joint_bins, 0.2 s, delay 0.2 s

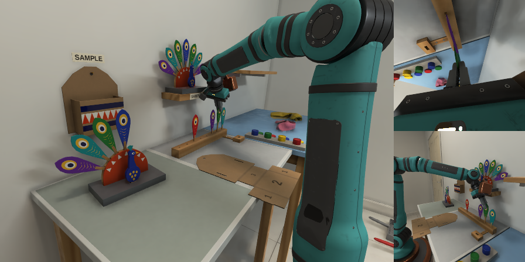R joints 32 3 101 -30 57 72, 603 -450 959, 8 -54 -83, 100 0 9, 4. Camera 98 458 1150, 55 -78 -29, -81 -59 4

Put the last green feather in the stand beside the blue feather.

128 128 128 128 128 128 0
